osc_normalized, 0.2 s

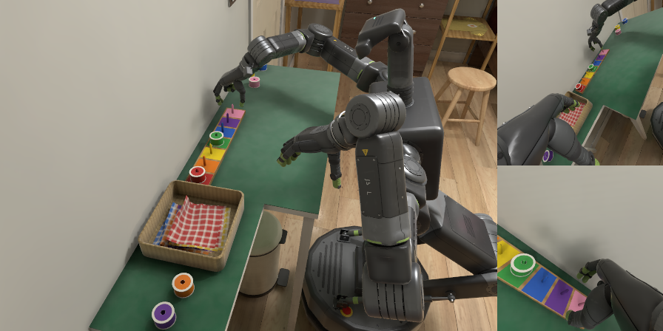R 605 -143 918, 0 0 -100, 100 -3 0, 62, tips 15 8 124, 24 85 125, 6 85 126, -10 40 66, -21 39 59. L 286 336 1083, 0 0 -100, -86 52 0, 96, tips 15 12 123, 21 -106 124, 4 -106 125, -13 -107 122, -28 -104 102. Base. Camera 290 914 1598, 17 -73 -67, -97 -23 -1

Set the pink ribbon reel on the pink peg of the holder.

[-0.008, -0.221, -0.010, 0.002, 0.001, -0.020, -0.28, 0.000, 0.000, 0.000, 0.000, 0.000, 0.000, 0.000, 0.000, 0.000, 0.000, 0.000, 0.000, 0.000, 0.000, 0.000, 0.000, 0.000, 0.000, 0.000, 0.000, 0.000, -1.00, 0.000, 0.000, 0.000, 0.000, 0.000, 0.000, 0.000, 0.000, 0.000, 0.000, 0.000, 0.000, 0.000, 0.000, 0.000, 0.000, 0.000, 0.000]
